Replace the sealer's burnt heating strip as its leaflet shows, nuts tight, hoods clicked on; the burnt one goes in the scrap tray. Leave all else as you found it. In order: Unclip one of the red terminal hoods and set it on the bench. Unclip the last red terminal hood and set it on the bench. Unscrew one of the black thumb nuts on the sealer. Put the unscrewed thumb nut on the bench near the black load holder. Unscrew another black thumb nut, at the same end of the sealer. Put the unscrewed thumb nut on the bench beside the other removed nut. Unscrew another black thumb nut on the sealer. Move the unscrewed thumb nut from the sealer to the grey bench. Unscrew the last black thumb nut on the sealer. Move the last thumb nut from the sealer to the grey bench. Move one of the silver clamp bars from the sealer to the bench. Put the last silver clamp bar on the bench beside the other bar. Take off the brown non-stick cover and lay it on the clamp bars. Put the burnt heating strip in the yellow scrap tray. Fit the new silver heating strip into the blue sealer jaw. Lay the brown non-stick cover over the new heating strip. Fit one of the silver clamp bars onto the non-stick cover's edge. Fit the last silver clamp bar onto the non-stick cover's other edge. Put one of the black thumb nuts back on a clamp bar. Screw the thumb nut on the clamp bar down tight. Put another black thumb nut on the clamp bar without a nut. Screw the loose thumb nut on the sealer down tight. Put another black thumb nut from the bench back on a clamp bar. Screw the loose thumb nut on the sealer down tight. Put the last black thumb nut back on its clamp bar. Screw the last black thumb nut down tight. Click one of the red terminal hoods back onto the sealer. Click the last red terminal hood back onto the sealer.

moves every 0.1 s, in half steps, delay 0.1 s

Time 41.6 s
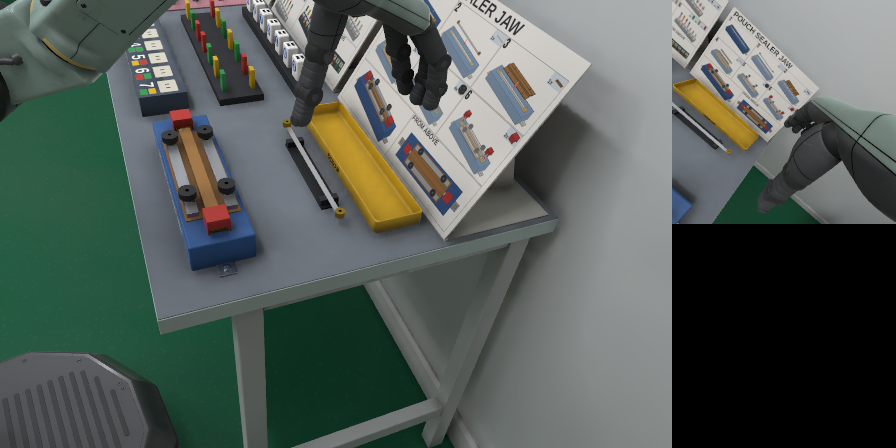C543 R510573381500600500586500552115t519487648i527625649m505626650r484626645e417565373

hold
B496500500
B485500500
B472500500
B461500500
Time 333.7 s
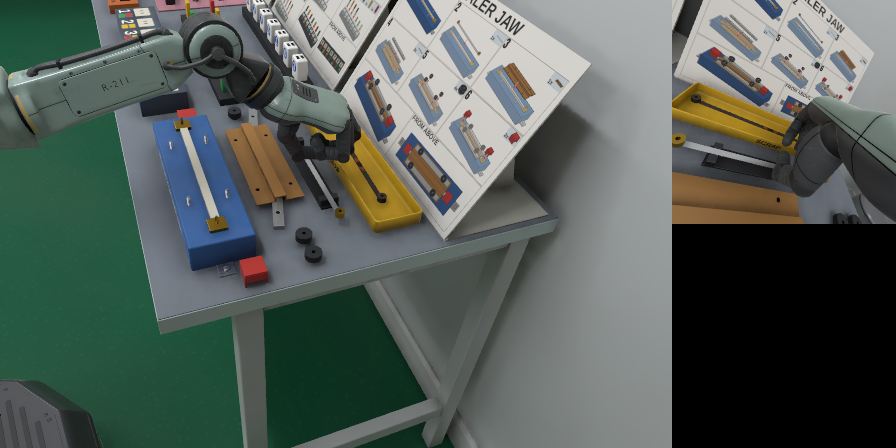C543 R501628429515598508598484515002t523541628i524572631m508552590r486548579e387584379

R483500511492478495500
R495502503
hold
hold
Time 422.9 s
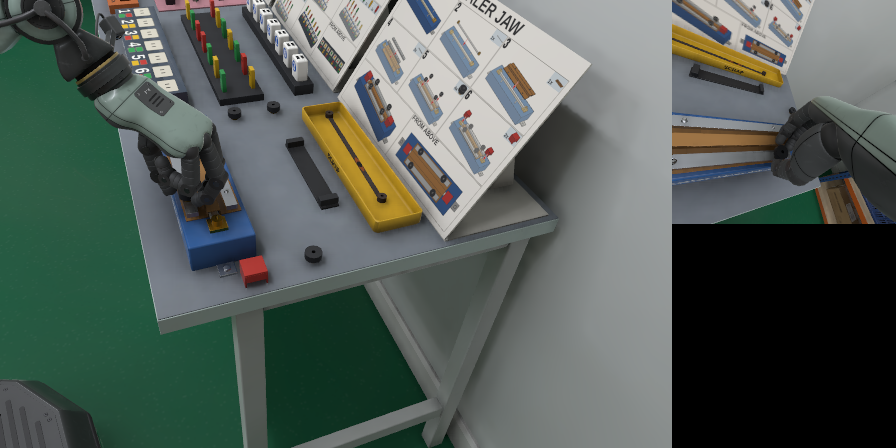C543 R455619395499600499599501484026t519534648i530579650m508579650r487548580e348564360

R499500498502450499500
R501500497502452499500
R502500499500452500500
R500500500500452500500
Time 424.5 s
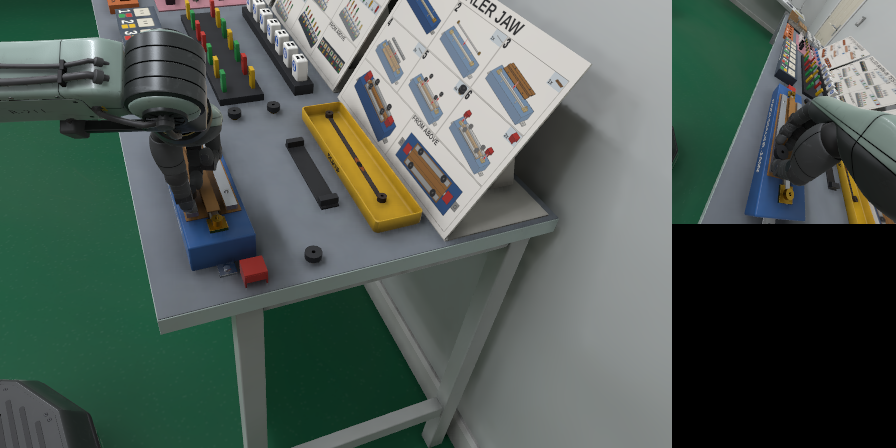C543 R456619395502600500479500598026t519534648i530579650m508579650r487548580e378559361

R503500501498416504500m500496500
R500498500499446503500t500504500i500495500m500496500
R498498501498480501500t500506499i500497499m500497499r500500499
R497498499t502520493i499490496m499492496r500500497
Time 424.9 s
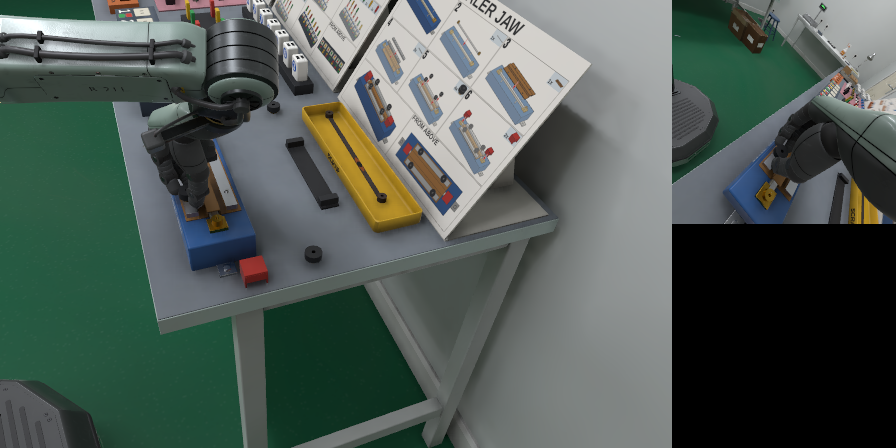C543 R456619395500600501435500576018t520537649i531576650m508575650r487548580e395552365

Rt503531487i498485494m499487493r500500496
R499498498498504501500t503527490i498487496m499489495
R497498499498534501500t504527489i498485495m499488495r500500497
R496498498500570500500t504525490r500500497
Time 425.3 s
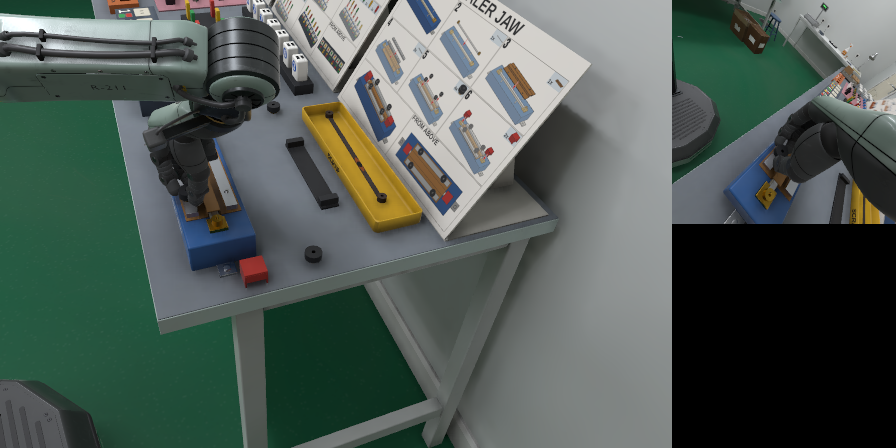C543 R457619395500600500438500579014t519541648i531575650m508573648r487548576e395551365

R496498498500586500500t503519494i498489497m500492498r500500497
R496498501500590500500i497488496m500492497r500501497
R496498501501590497500t504520493m500491496r500501497
R496498501501588497500t504519494i498489497m500492497r500501497
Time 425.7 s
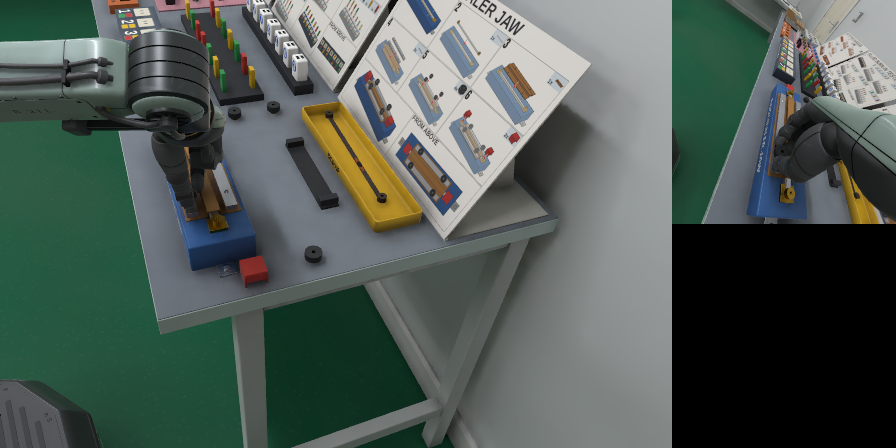C543 R456619395499600500498500600015t519540648i531574650m507573649r487549572e379559361

R496498501499584498500t504516495i499490497m500494498r500501497
R496498501500578500500t503515495i499491497
R497498502502572499500t503514496r500501498
R497498502501566497500t503513496i499492497m500495497r500502499
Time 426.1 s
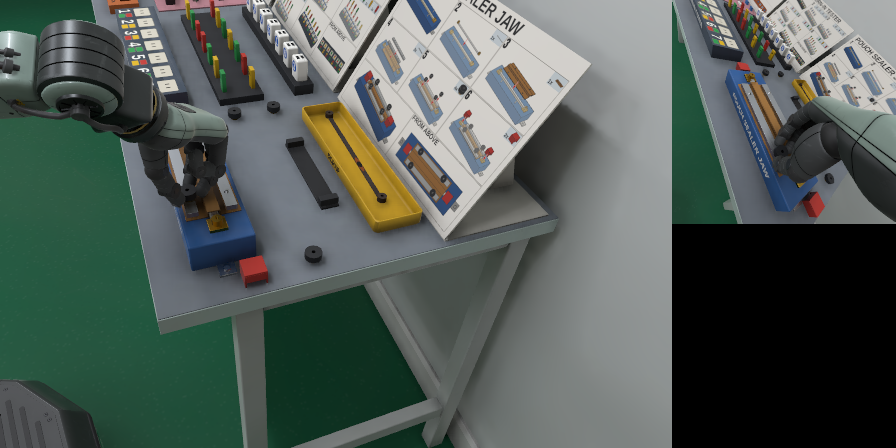C543 R456619395499600500557501582015t519540648i531575650m507573649r487550569e359563361

R497498502499560498500m500495498
R497498502499556498500
R499498503499554498500t503517495i498490497m500493497
R499498503499550498500t503519494i498489497m500491497
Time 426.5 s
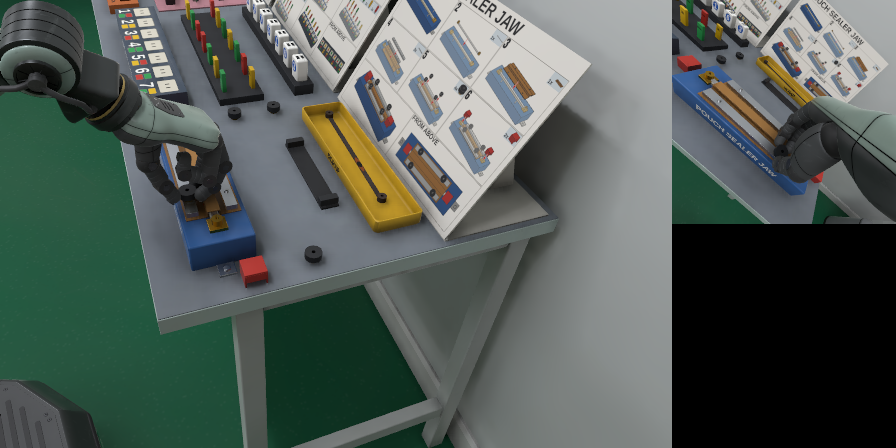C543 R455619395499600500588501548015t519540648i531575650m507574649r487552568e348564360

R499498503499548498500t504520494i498488497
R499498503499550498500
R499498503499550498500t503518494i498489496m500492497
R499498503500550500500t503515496i498491497m500494498
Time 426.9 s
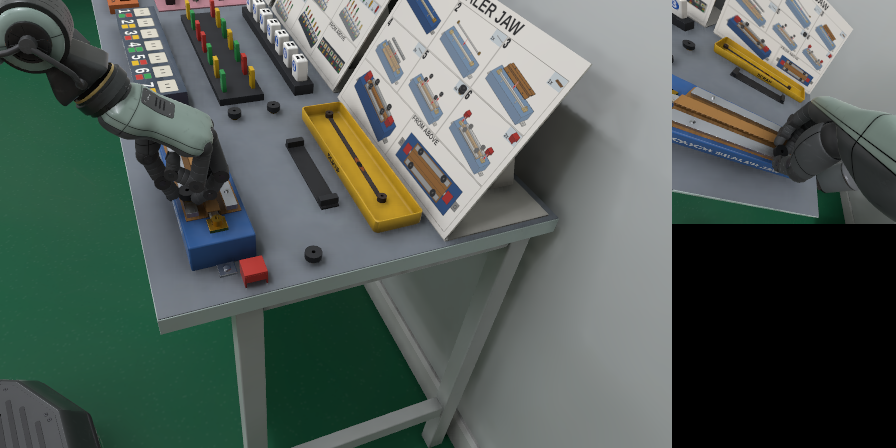C543 R455619395500600500599500512014t520540648i531574650m508573649r487552568e345564359

R499498503500552500500t502511496i498492497m500495498
R499498503499556498500t502510497i498493498m500496498
R501498504499560498500t502509497
R501498504500564500500t502511497
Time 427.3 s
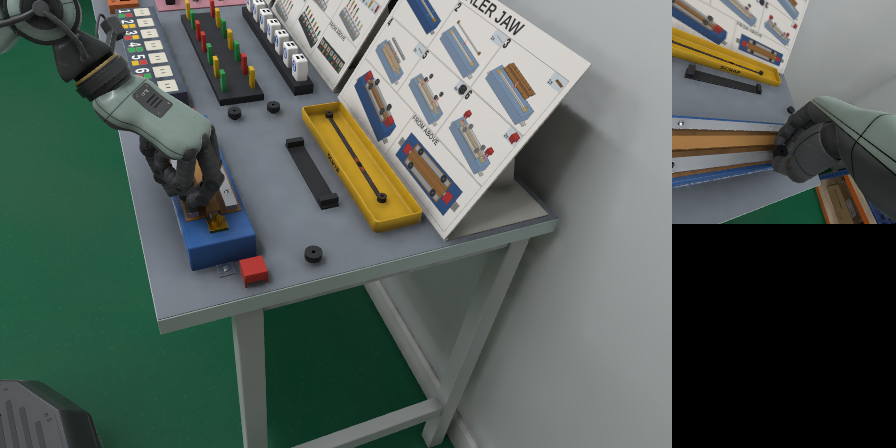C543 R455619395500600500596500470016t520539648i531575650m508573649r487552568e347564360

R502498503498570501500t503514496i499491497m500494498
R502498503498576501500t503516495i499490497
R502498503498580501500
R504498502498582501500
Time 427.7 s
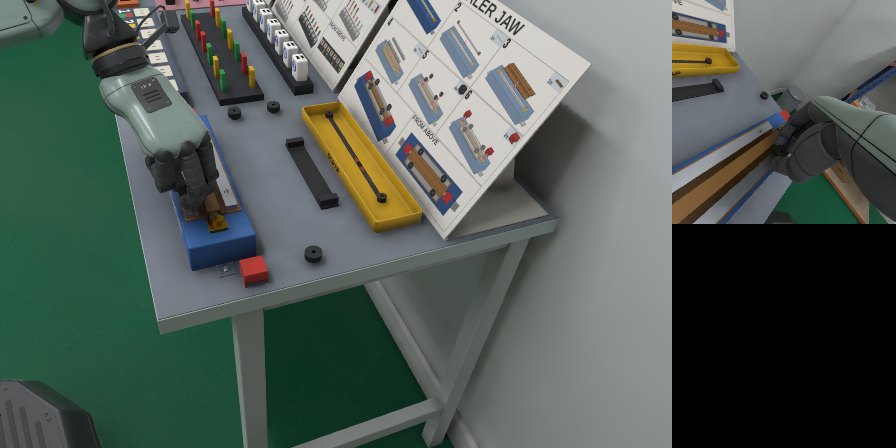C543 R455619396501600500566500425015t520539648i531575650m508573649r487552568e358563367

R504498502500582500500
R504498502501578502500t502512497i498493498m500496498
R503496501499552503500t501505499i499497499m500498499
R503496501498522501500t500499500i500501500m500501500
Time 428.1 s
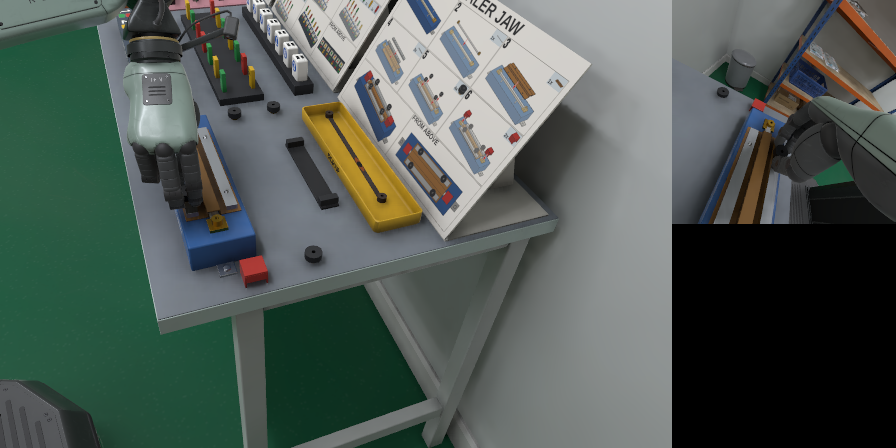C543 R456619396500600501513501401016t519539648i531575650m508573649r487552568e374559378

hold
R501498502500502500500t501500500m500501500
Rt501500500i500501500m500501500
Rt501498500i500503500m500502500
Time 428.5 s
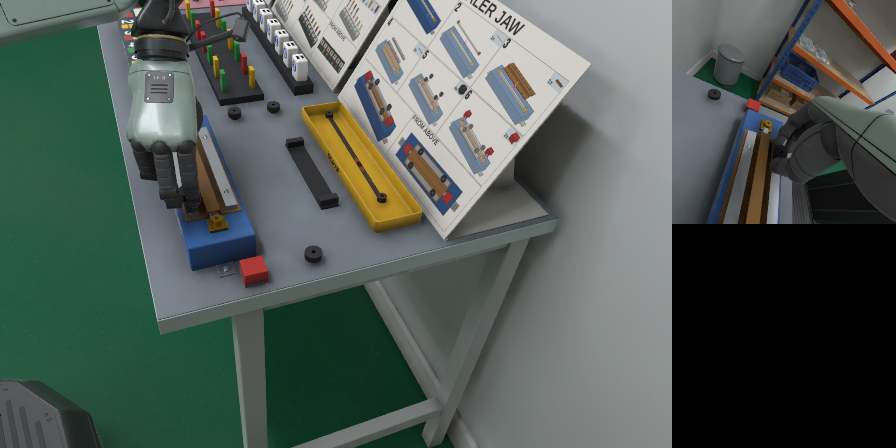C543 R456619396500600500507500400019t519537648i531576650m508575650r487552568e377558380

Rt500497500m500503500
hold
R499500498500484500500t500499500r500500501
R499502498500448500500r500498505
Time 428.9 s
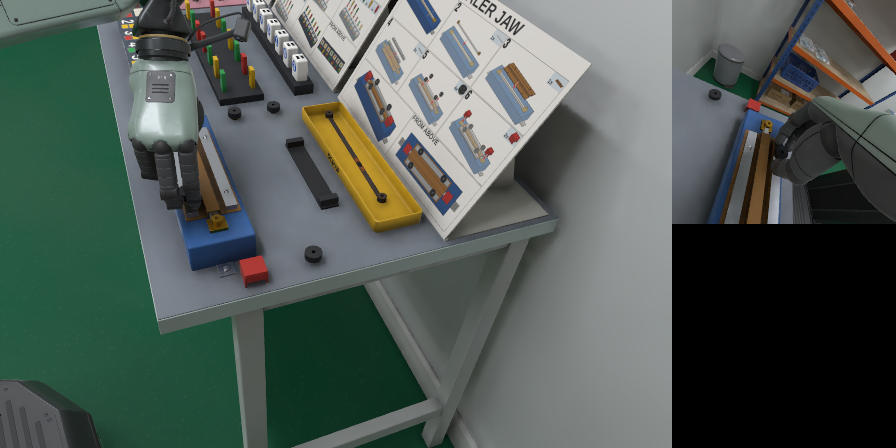C543 R456619396500600500509500400025t520534649i531579650m508578650r487552568e377557380

R497502499500424500500r500499506
R496500498500416500500t500499500m500501500r500499506
R496500498500416500500r500499506
R497500499501420497500r500498505
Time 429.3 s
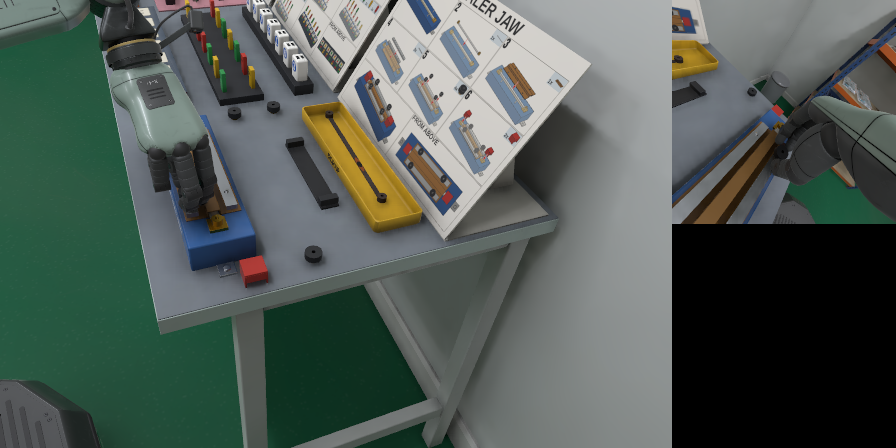C543 R455619396499600500561501421025t520534648i531579650m508578650r487551574e364562372

R499500498501424497500r500498504
R499500498501430497500
R499500498502434499500
R499500498502440499500r500500501
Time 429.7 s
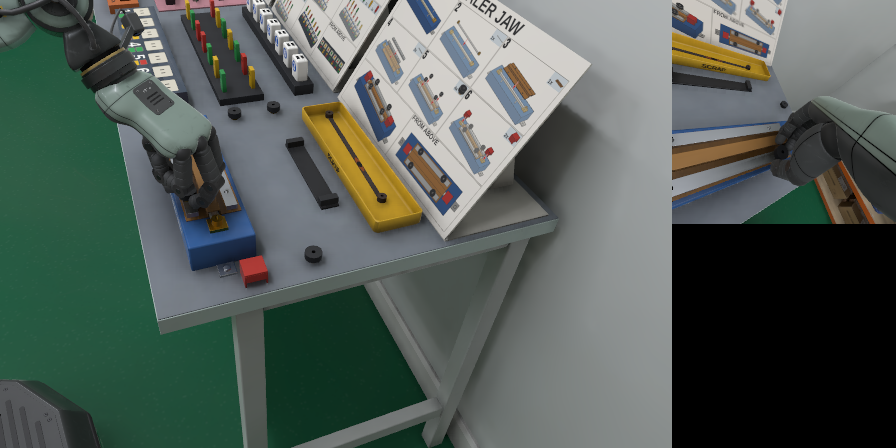C543 R455619396499600499594501466026t519534648i531579650m508579650r487548579e351564362

R499500498502444499500
R500500500502446499500
R499500498502450499500
R501500497502452499500
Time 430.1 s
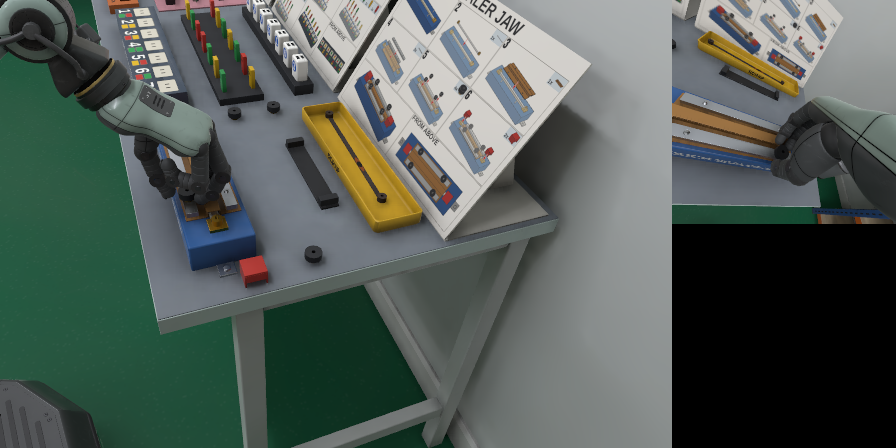C543 R455619396499600499600501509026t519534648i531579650m508579650r487548580e345564359

R501500497502452499500
R502500499502452499500
R502500499500452500500
R502500499500448500500
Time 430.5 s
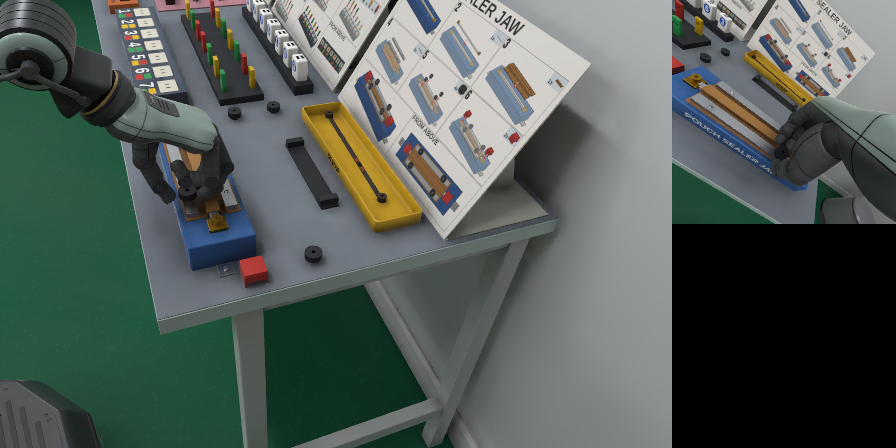C543 R455619395500600500589500545026t519534648i531579650m508579650r487548580e346564360

R499500498500444500500
R501500497500442500500
R502500499499438503500
R502500499499432503500
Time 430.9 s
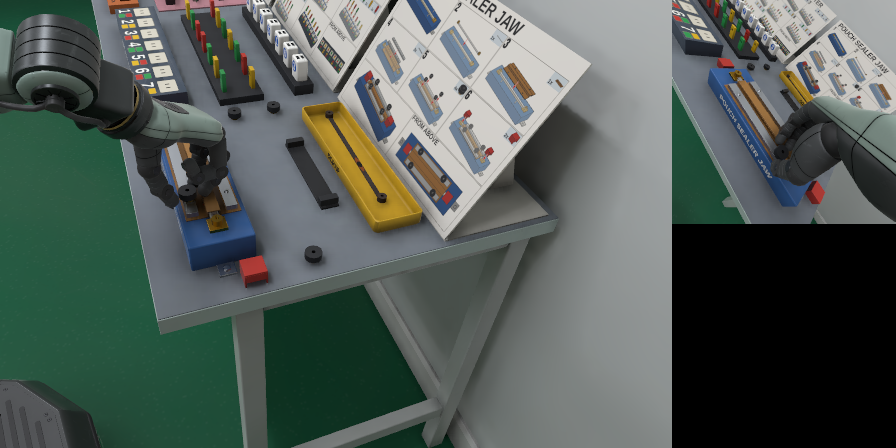C543 R455619395501600500561500579026t519534648i531579650m508579650r487548580e353564360

R502500499499426503500
R502500499499420503500
R502500499501414502500
R503500501499412503500
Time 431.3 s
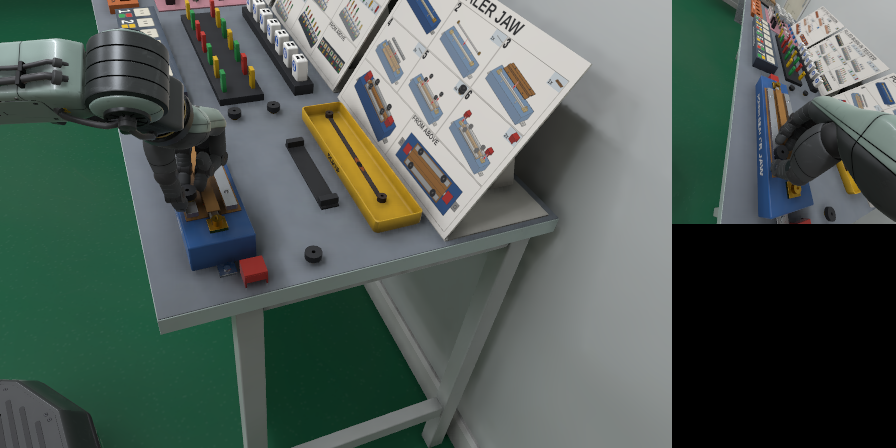C543 R456619395501600500507500600026t519534648i531579650m508579650r487548580e370561361

R503500501498410501500t500502500i500497500m500497500
R501500502498410501500t500504500i500494500m500495500
R500498500498426504500t500504500
R500498500498462504500t500504500m500497500
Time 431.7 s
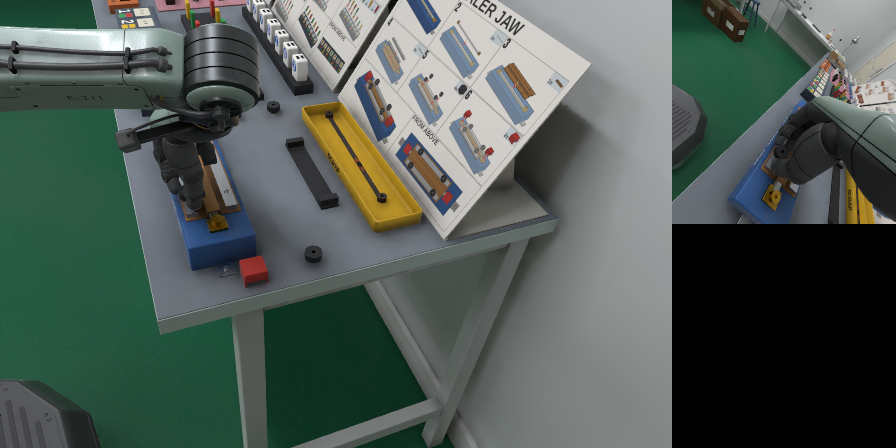C543 R456619395501600501443500582020t520536648i531575650m508576650r487548580e391554364

R500498500498490501500t500505499i499496499m500497499r500500499
Rt501516495i498491497m499493497r500500497
R499500498t502524491i498487495m499489495r500500496
Rt502520493i498489496m499491496
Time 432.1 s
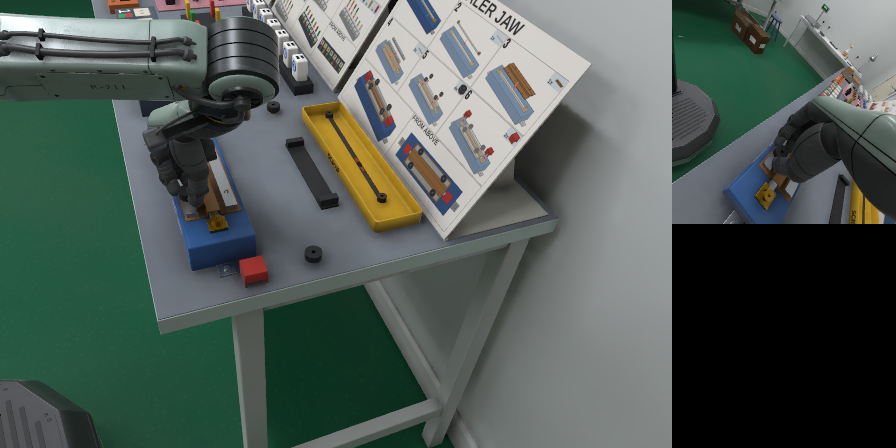C543 R456619395500600500435500576016t520539648i531574650m508574650r487548578e396551365

R498498501498502501500t502518494i498489496m500490496r500500496
R497498499500530500500t501512497i498492498m500493498
R497500499500566500500r500500497
R497498499500584500500i499492498r500501497
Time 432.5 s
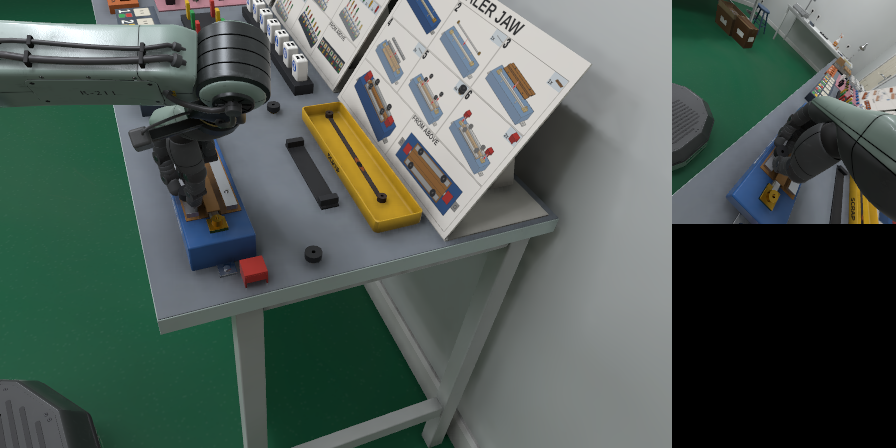C543 R456619395500600500449500586015t519539648i531573650m508574650r487548574e393553364

R497500499499590498500t503514496m500493497r500501497
R497500499499590498500t503512496i499493498m500493497r500501497
R497500499502586499500t504510497i499495498m500495498r500501497
R497500499502582499500t504508498i499496499
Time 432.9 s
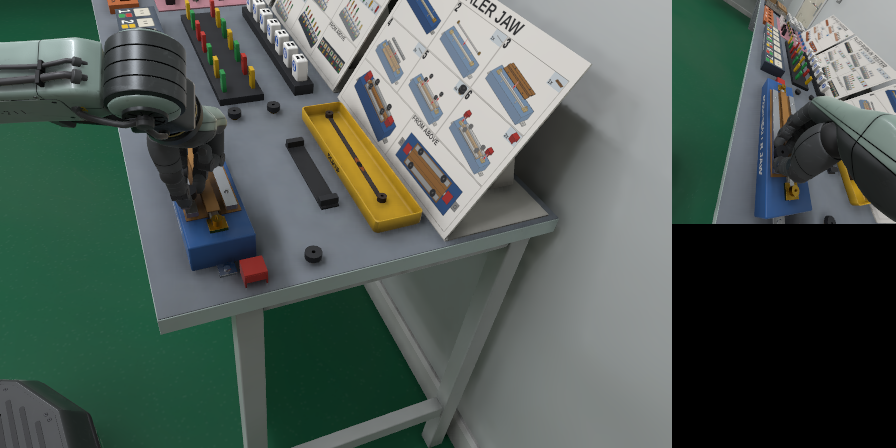C543 R456619395499600499514501599015t518539648i531572650m508574650r487550570e374560361

R497500499501578497500m500496498r500501498
R498500501499572498500t503509498m500495498r500502499
R498500501499566498500i499495498
R498500501499562498500
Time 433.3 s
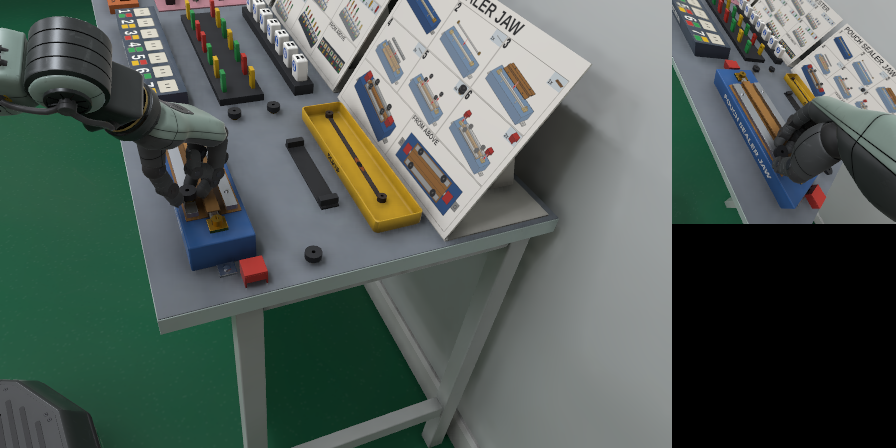C543 R456619395499600500566501575016t519539648i531573650m508574650r487551568e356564361

R498500501499558498500
R498498501499554498500
R498498501499550498500t503510497i498494498m500494498
R499500503499548498500
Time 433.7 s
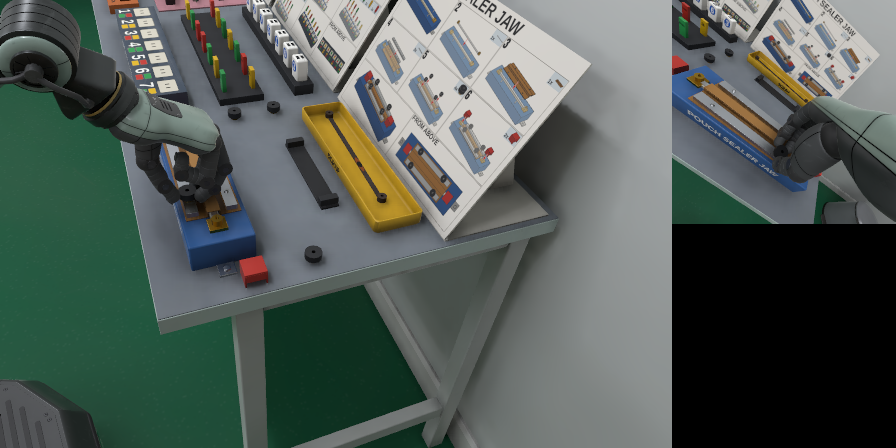C543 R455619395499600500592501540015t519539648i531573650m508574650r487552568e347564360

R499500503499548498500
R498498501499548498500t503512497i499493498m500493497
R498498501499550498500t504514496i499492498
R499500503500552500500m500492497
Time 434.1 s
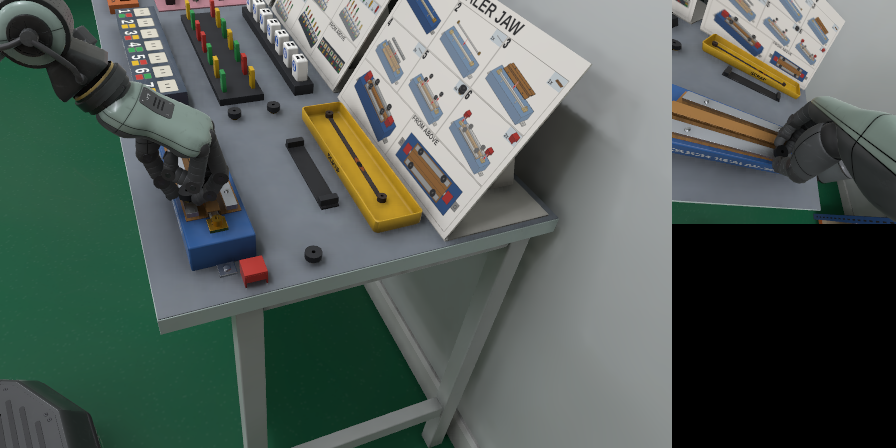C543 R455619395500600500600500503015t519539648i531573650m508574650r487552568e345564359

R499498503498554501500t503512496
R499498503498558501500t503511497i498493498m500493497
R501500502498562501500t503510498i498493498m499494498
R501500502498568501500t503509498i498494498
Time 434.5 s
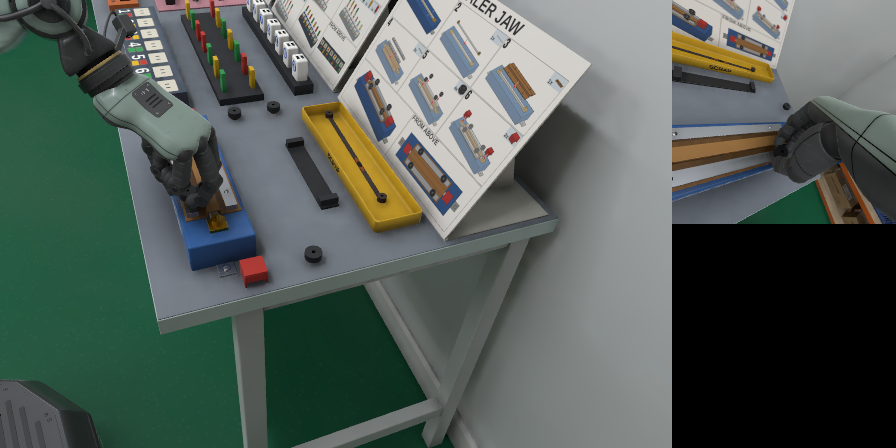C543 R455619395500600501592500461015t519539648i531573650m508574650r487552568e349564361

R499498503498572501500
R502500503498578501500t503508498i499495498m500496498
R501500502498582501500t502506498i499495498
R501498502498582501500i499496499m501497499
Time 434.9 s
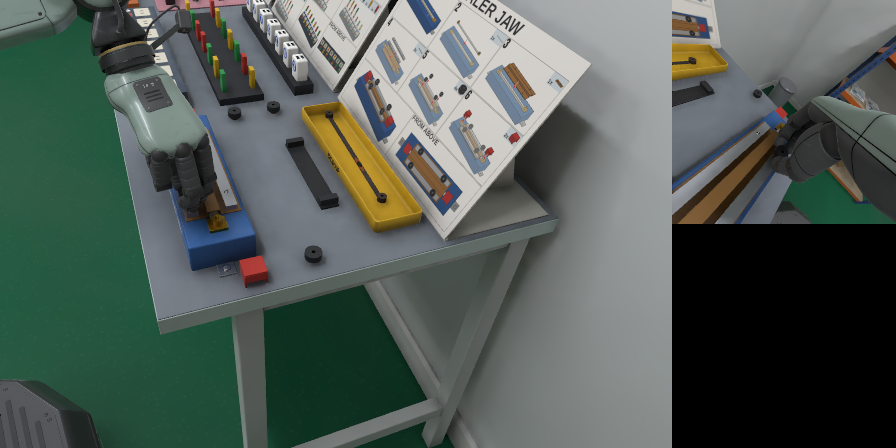C543 R456619396501600501555500417015t519539648i531573650m507574650r487552568e361563369

R501498502499580503500i499496499
R501498502499558503500t501503500i500498500m500498500
R501498502498528504500t500500501i500500499m499500500
Ri500501500
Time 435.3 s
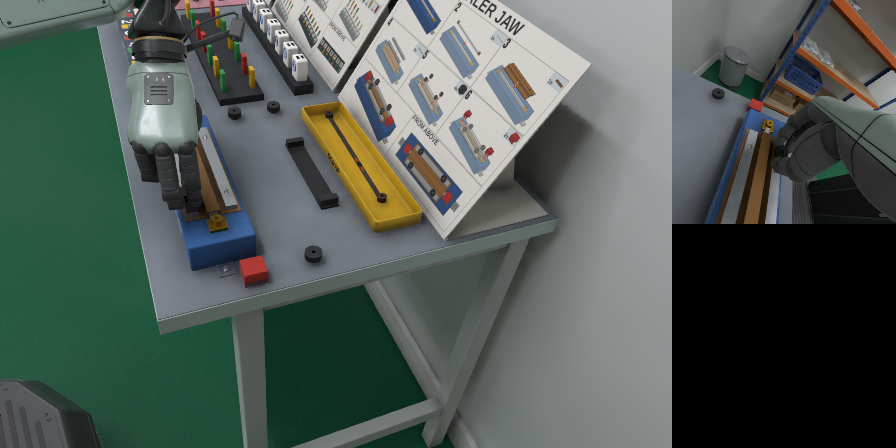C543 R456619396501600500509500400016t519538648i531573650m508575650r487552568e375558379

R500500500500502500500t500499500m500500499
R500500500t500499499i500501500m500501499
Rt500498499i500502500m500502499
Rt500497500i500504500m500504500
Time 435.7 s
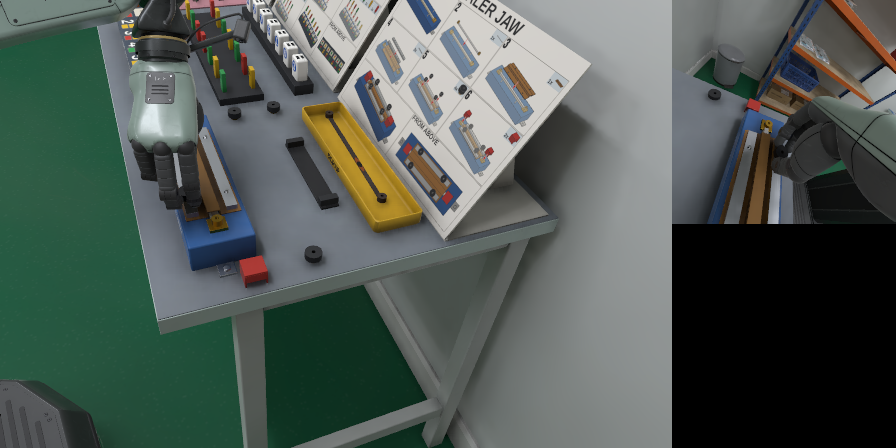C543 R456619396500600500507500400019t519537648i531575650m508576649r487552568e377557380

R500500500500498500500m500503500
R500500500500474500500r500498504
R498500501500438500500r500497507
R497500499500420500500r500497508
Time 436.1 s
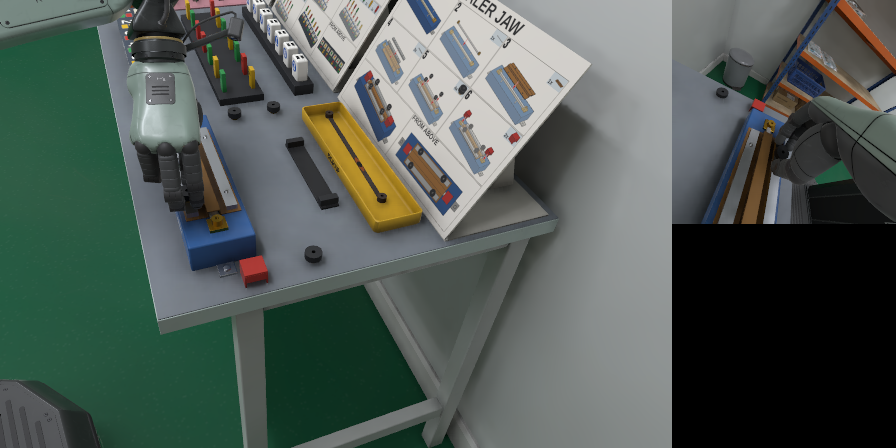C543 R456619396500600500522500402025t519534649i531578650m507579649r487551570e375558378

R496500498500416500500r500499507
R496500498499416498500t501499500m501500501r500499505
R499500498501420497500
R499500498502426499500r500500502
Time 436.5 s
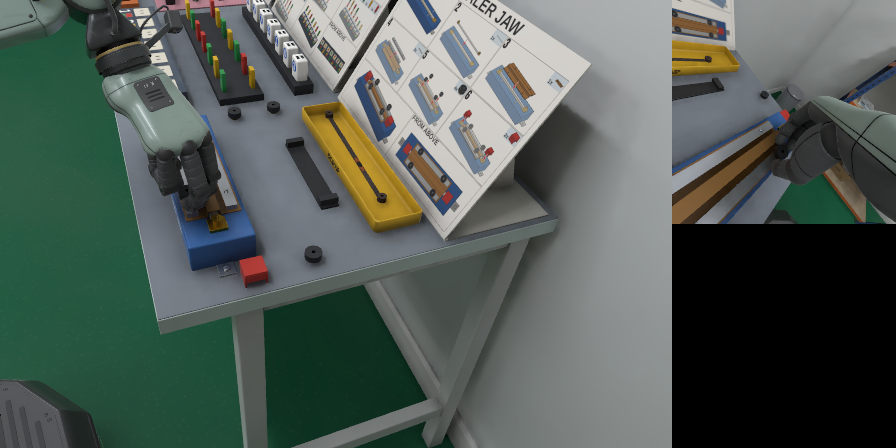C543 R455619396499600499576500435026t519534649i531579650m508579650r487548578e359563368

R499500498502432499500
R499500498501436497500
R499500498501440497500
R499500498502446499500
